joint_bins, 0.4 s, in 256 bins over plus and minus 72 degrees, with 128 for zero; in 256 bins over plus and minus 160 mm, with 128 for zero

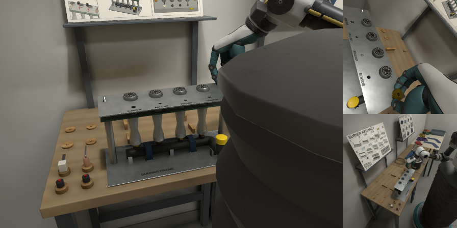R joints -14 28 133 22 -78 11, 364 -282 194, 0 0 -100, 99 15 0, 18, tips 15 30 124, 23 63 125, 6 63 125, -10 40 59, -21 39 54. Torso joints 462. Base. Camera 52 248 393, 62 -65 -44, -73 -68 -2

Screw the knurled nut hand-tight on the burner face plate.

132 108 126 100 120 139 52 126 114 132 129 136 130 128 137 131 128 128 129 128 128 128 128 128 128 128
